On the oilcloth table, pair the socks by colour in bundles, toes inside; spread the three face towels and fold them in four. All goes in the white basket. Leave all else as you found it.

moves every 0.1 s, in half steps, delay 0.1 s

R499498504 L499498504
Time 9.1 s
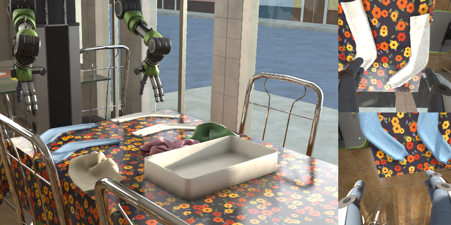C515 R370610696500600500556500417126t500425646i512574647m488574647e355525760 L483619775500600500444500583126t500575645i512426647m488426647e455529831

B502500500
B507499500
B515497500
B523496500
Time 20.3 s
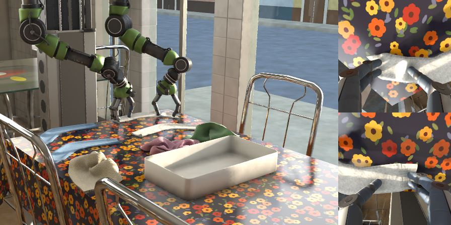C515 R453644780500600500431500428054t500464645i512535646m488535646e366548751 L501644797500600500400500508054t500536646i512465647m488465647e445548817

Rt500505500i500495500m500495500 Lt500495500i500505500m500505500
Rt500505500i500495500m500495500 L500504500500500500500t500495500i500505500m500505500
Rt500505500i500495500m500495500 Lt500495500i500505500m500505500
Rt500505500i500495500m500495500 L500502500t500495500i500505500m500505500
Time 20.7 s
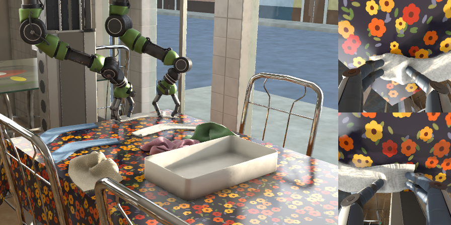C515 R453644780500600500431500428044t500469645i512530646m488530646e366549751 L501644797500600500400500508045t500532646i512470647m488470647e446548817

Rt500505500i500495500m500495500 L500502500500500500500t500495500i500505500m500505500
Rt500505500i500496500m500496500 Lt500494500i500505500m500505500
Rt500505500i500496500m500496500 Lt500494500i500505500m500505500
Rt500505500i500496500m500496500 Lt500494499i500505500m500505500
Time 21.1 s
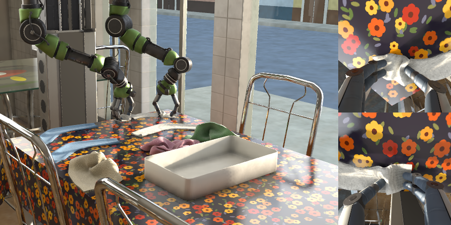C515 R454644780500600500431500428036t500472646i512525646m488525646e366549751 L501644797499600500400500508036t500529646i512476646m488476646e446548817

R494506499t500506499i500496500m500496500 Lt500499499i500505500m500505500
Rt500501499i500496500m500496500 L502504500i500505500m500505500
Ri500496500m500496500 Li500505500m500505500
Ri500496500m500496500 Li500504500m500504500
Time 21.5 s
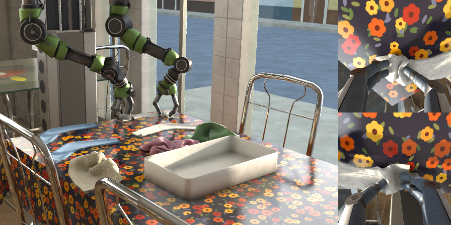C515 R454644780501600500431501428028t500474645i512520646m488520646e366549751 L501644797500600500400500508028t500528645i512482646m488482646e446548817

R494504499t500499500i500496500m500496500 Lt500501500i500504500m500504500
Ri500496501m500496501 Li500504500m500504500
R496504499i500496501m500496501 Li500504500m500504500
Rt500499500i500496500m500496500 Li500504500m500504500
Ri500495500m500495500 Li500504500m500504500
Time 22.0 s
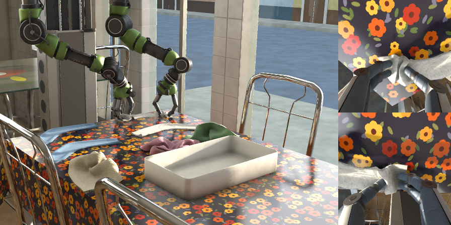C515 R453644780500600500431500428025t500473645i512515647m488515647e366549751 L501644797500600500400500508024t500529645i512487646m488487646e446548817

Ri500495500m500495500 Li500504500m500504500
Rt500499500i500496500m500496500 Li500504501m500504501
Ri500496500m500496500 Li500504501m500504501
Ri500496500m500496500 Li500504500m500504500
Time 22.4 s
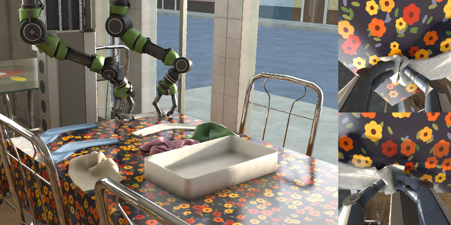C515 R453644780500600500431500428021t500471645i512509646m488509646e366549751 L501644797500600500400500508019t500529645i512492646m488492646e446548817

Ri500496500m500496500 Li500505500m500505500
Ri500496500m500496500 Li500505500m500505500
Ri500496501m500496501 Li500504500m500504500
Ri500496501m500496501 Lt500490498i500506497m500506497
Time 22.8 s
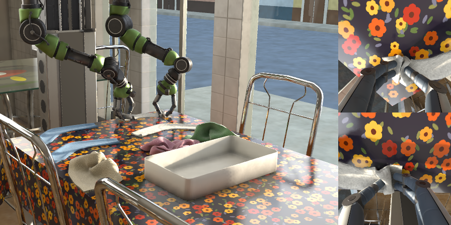C515 R453644780500600500431500428017t500471645i512505646m488505646e366549751 L501644797500600500400500508015t500529645i512497646m488497646e446548817

Ri500496500m500496500 Lt500479494i500512493m500512493
Rt500510498i500494497m500494497 Lt500472489i500518489m500518489
Rt500521493i500487492m500487492 Lt500477490
Rt500529489i500483489m500483489 L502502500i500515492
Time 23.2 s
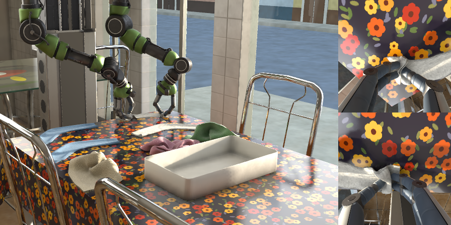C515 R453644780500600500431500428011t500471645i512500646m488500646e366549751 L501644797500600500400500508000t500520643i512503643m488504643e446548817

Ri500486492m500485492 Lm500514492
Ri500487493 L500502500
R496504499
Rt500520492i500487493 Lm500514492
R496504499 L500504500
Rm500486492
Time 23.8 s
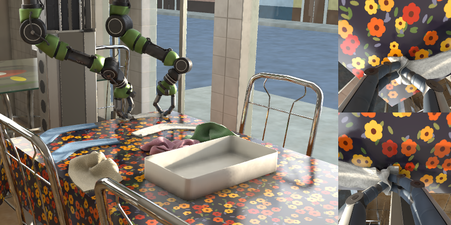C515 R453644780500600500431500428000t500481643i512494643m488494643e366549751 L501644797499600500400499508000t500520643i512504644m488505643e446548817

R496506499t500521491i500487492
hold
R496504499
hold
hold
L500502500
hold
Lt500478491
L500504500
hold
hold
hold
L500502500
hold
hold
L500504500
hold
hold
hold
hold
L500502500
hold
L500504500
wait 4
R498488500 L500488500
R499472496500502502500 L501470496
R507450487 L505448487497500493500
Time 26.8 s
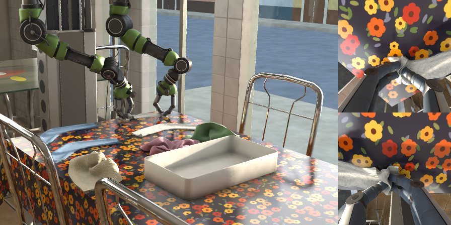C515 R453644780500600500431500428000t500481643i512494643m488494643e366549751 L501644797499600500400499508000t500520643i512504644m488505643e446548817

R515438477i500486492 L512436474496500489500
R526442456 L520442455495500487500i500515491
R533458441 L531458439494500489500
R540474429 L539474431
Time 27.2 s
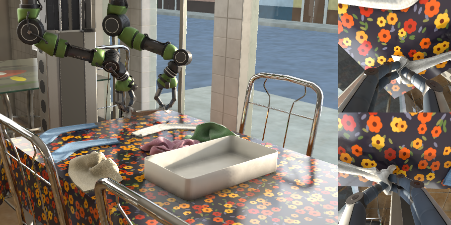C515 R456635776500600500430500428000t500481643i512494643m488494643e364549751 L503635793504600498400505508000t500520643i512504644m488504643e442547819

R543484423 L545484424496500499500
R545492422 L547492422499500504500m500515491
R543498421 L547498422501500506500
R543500423 L547500422503500507500
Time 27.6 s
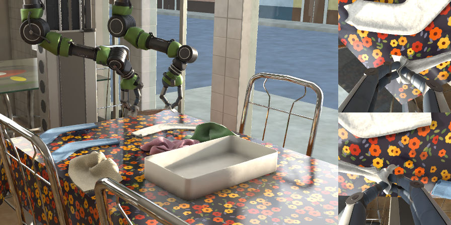C515 R463631763500600500430500428000t500480643i512494643m488494643e369549751 L510631780506600496401507508000t500520643i512504644m488504643e451548817

R541502423 L547500422503500507500
R541502423 L547502424505500507500
R540506425 L544504426505500507500
R537514430 L541514431
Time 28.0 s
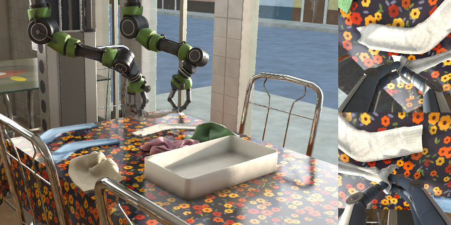C515 R471632750500600500430500428000t500480643i512494643m488494643e378548750 L519631766502600499400502508000t500520643i512504644m488505643e465548809

R531522439 L535522440
R522524454 L528524455
R513522466 L519520469
R506514481 L510512484
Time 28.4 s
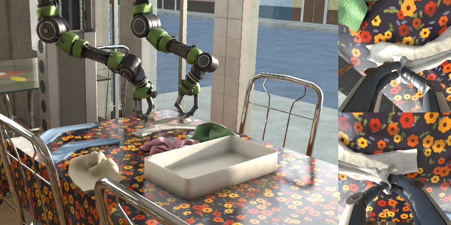C515 R477635738499600500430500428000t500480643i512494643m488494643e388546746 L525635755500600501400500508000t500520643i512504644m488505643e477545800

hold
hold
L498498500
hold
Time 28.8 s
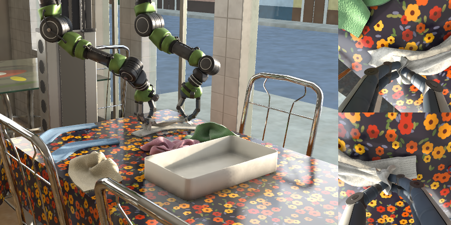C515 R479637736500600500430500428000t500480643i512494643m488494643e391545745 L527637753500600500400500508000t500520643i512504644m488505643e480544798

hold
hold
R498504500 L500504500
R498508498 L500508498
R501516496500498500500 L501516494
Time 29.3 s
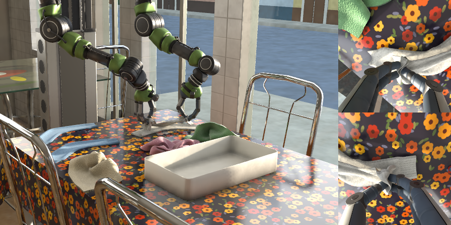C515 R479637736500600500430500428000t500480643i512494643m488494643e391545745 L527637753500600500400500508000t500520643i512504644m488505643e480544797

R503520495 L502520492
R504524493 L504524491
R501524494 L504526493
R501520494 L504520493
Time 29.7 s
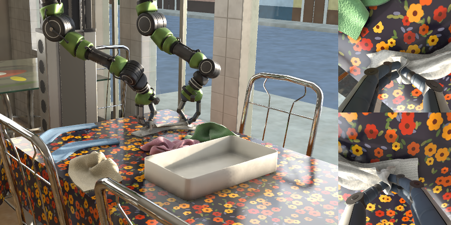C515 R479641735499600500431500428000t500480643i512494643m488494643e394544744 L527640752500600500400500508000t500520643i512504644m488505643e483543795

R500514498 L501514496
hold
R498502500
hold
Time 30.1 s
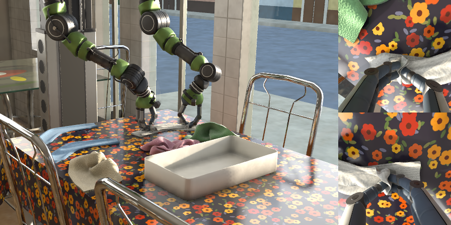C515 R480643734499600500431500428000t500480643i512494643m488494643e397543743 L528644750500600500400500508000t500520643i512504644m488505643e486542793

hold
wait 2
Rt500517493i500493495m500493495 Lt500482493i500509495m500508495
Rt500502499i500515502m500515502 Lt500498499i500487502m500486502
Rt500485503i500531504m500531504 Lt500515502i500464504m500467504
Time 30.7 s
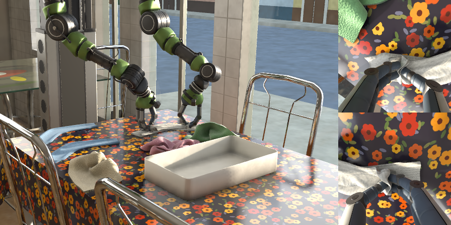C515 R480644734500600500431500428000t500480643i512494643m488494643e397543743 L528644751500600500400500508000t500520643i512504644m488505643e486542793

Rt500479503i500542503m500542503 Lt500520502i500459502m500464503
Rt500477503i500534502m500535502 Lt500522502i500466501m500471502
Rt500482501i500525500m500520500 Lt500517501i500476499m500473499
Rt500487500i500517499 Lt500511500m500479498
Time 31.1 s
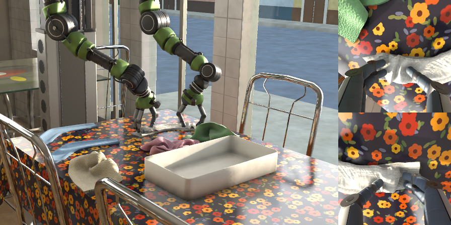C515 R480644734500600500431500428049t500464645i512529647m488531647e397543742 L528643750500600500400500508049t500537645i512468647m488473647e486542793

Ri500512499 Li500498500m500482498
Ri500508499 Lt500502499m500498499
Rt500505499i500495500m500495499 Lt500488499i500510500m500514500
Rt500517498i500485499m500488498 L496500499t500477497i500517498m500524499
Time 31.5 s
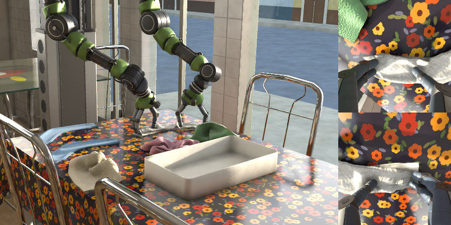C515 R480644734499600500431500428072t500453645i512545646m488539647e397543742 L528644751500600500400500508074t500547645i512458646m488453645e486542793

Rt500527496i500476498m500481497 Lt500469494i500522496m500527497
Rt500501501i500499501m500505501 Lt500478495i500517497m500521497
Rt500505500i500496500m500495500 Lt500490498i500510499m500512499
Rt500510499i500492500m500489499 L498500502t500499502i500504501m500506501
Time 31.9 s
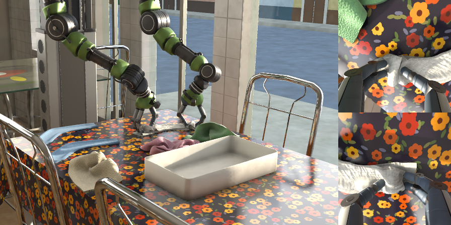C515 R480644734500600500431500428039t500471644i512529645m488526645e397543743 L528644750500600500400500508022t500519641i512479644m488480643e487542792

R498500502t500512498i500490499m500486498 Lt500503503m500502502
Rt500505499i500495500m500493499 L498500502t500503503i500500502m500500502
Rt500502500i500497500m500497500 Lt500503502
R498500500t500500501i500499501m500499501 L498502502i500499501
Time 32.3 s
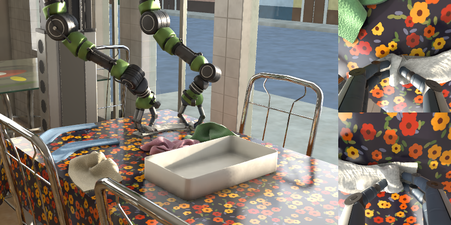C515 R480644734500600500431500428026t500477643i512523645m488518645e397543742 L528644750500600500400500508018t500519643i512482645m488485645e487541792

Rt500499501m500500501
Rt500499501i500500501 Lt500502501m500499501
Lt500503501
Rt500499501 Lm500498501
Rm500501501 Lt500503502i500499501
L498502502
hold
Rm500499500 L498500502
Lm500499501
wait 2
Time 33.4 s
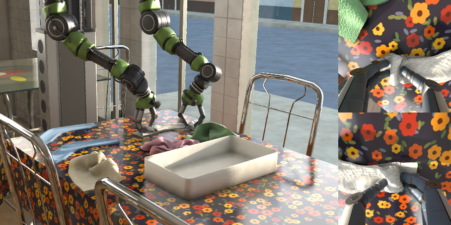C515 R480644734500600500431500428027t500476645i512523646m488518646e397543742 L528644750500600500400500508021t500520645i512481647m488485646e487541792

Li500501500
L496500501
Lt500501500
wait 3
Lt500501501
R498498502
hold
hold
Lm500501500
R498498500t500497500i500502500m500503500 L498498502t500503500i500497500m500497500
R496494499t500490501i500510501m500512501 L498496502t500512501i500488501m500486501
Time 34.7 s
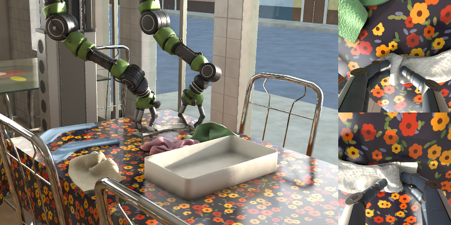C515 R480644734500600500431500428027t500476645i512523646m488518646e397543743 L528643750500600500400500508020t500521645i512481647m488485646e487541792

R496490497t500483501i500518501m500522501 L498492502t500521501i500479501m500476501
R496486497t500483500i500518500m500522500 L498488500t500520500i500479500m500476500
R496484497t500487500i500512499 L500486500t500517499
R495484497t500494500 L500484500t500508499
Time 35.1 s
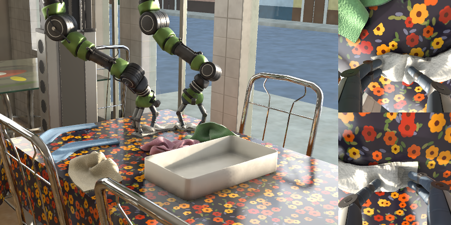C515 R480642734500600500431500428062t500459646i512540647m488538647e396544743 L528642750500600500400500508061t500540646i512462647m488463647e486542793

R495484497t500498500 L500484500t500502500
R495486497 L500484500
R495484497 L502484500
R495484497 L502484500
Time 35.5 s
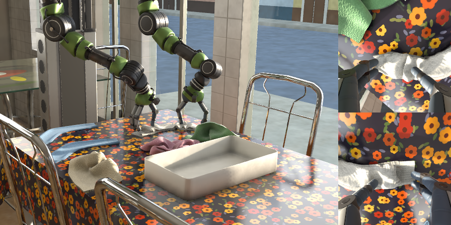C515 R479639733499600500431500428070t500456646i512543646m488543647e393544743 L529639750500600500400500508070t500545645i512457647m488458647e485542794

R495484497 L502484500
R495486497 L500484500
R494486499 L502484502
R494484499 L502484500
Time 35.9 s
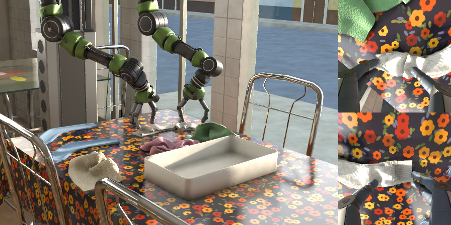C515 R479637733500600500431500428070t500456646i512543646m488543647e392545743 L529637750500600500400500508070t500544645i512457647m488457647e484543794

R494486499 L502486500
R495486497 L502486500
L500488500
R496492499 L500490500
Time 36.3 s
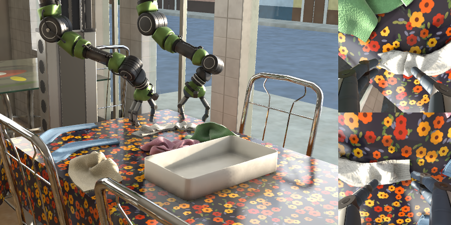C515 R478635732500600500431500428070t500456646i512543646m488543647e390545744 L530635750500600500400500508070t500544645i512457647m488457647e484543795

L500494500
hold
hold
R498498500
hold
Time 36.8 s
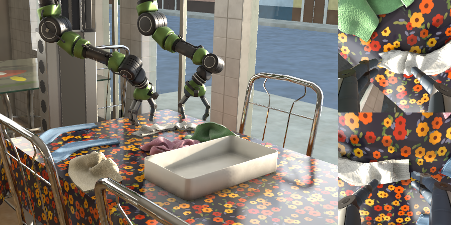C515 R478634732499600500431500428070t500456646i512543646m488543647e390545744 L530634750500600500400500508070t500544645i512457647m488457647e484543795

hold
hold
L496498501
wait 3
R480494496500496498500t500504500i500496500m500496500 L498498500t500496500i500504500m500504500
R462488488500492498500t500505500i500495500m500495500 Lt500488500i500511500m500511500
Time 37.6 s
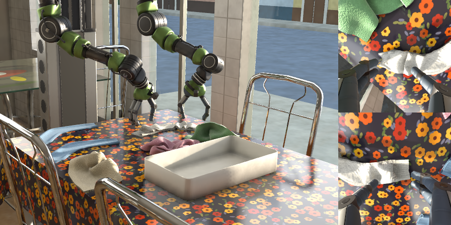C515 R478634732499600500431500428070t500456646i512543646m488543647e390545744 L530634750500600500400500508070t500544645i512457647m488457647e483543795

R433482480500488498500t500501500i500499500m500499500 L498498498t500493500i500505500m500506500
R414476472500484500500t500507499i500495499m500495499 L498498498t500498500m500502500
R401476467500482500500t500501500i500499500m500499500 L499500496t500498500i500502500m500502500
R397476466498480500500t500506500i500495500m500495500 L498502498t500487497i500511498m500510498
